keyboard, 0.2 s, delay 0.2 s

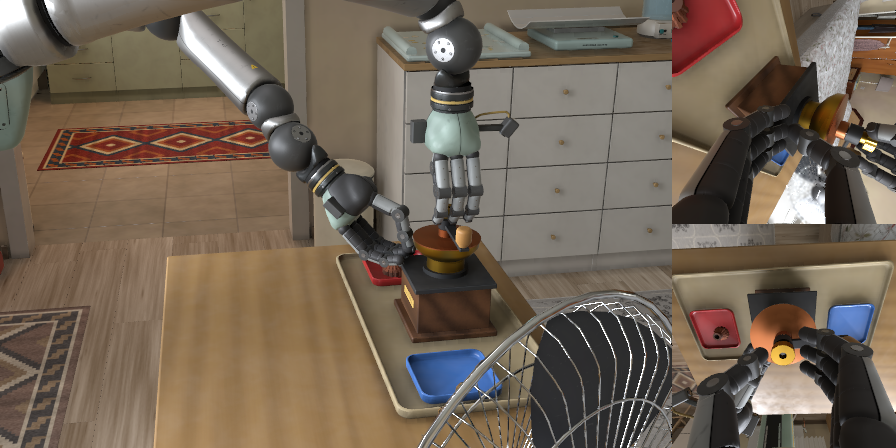R 158 471 1226, 0 100 0, 19 0 -98, 36, tips 0 -28 145, 23 25 146, 0 26 147, -23 26 147. L 95 559 1269, 71 61 -35, 54 -79 -27, 0, tips 0 13 142, 23 -3 146, 0 0 144, -23 -3 146. Base. Camera 663, 0 38 93, 100 1 0

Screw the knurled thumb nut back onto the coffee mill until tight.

R> q11 x11 thumb 0 2 0 index 0 -2 0 middle 0 -2 0 ring 0 -1 0 L> z3
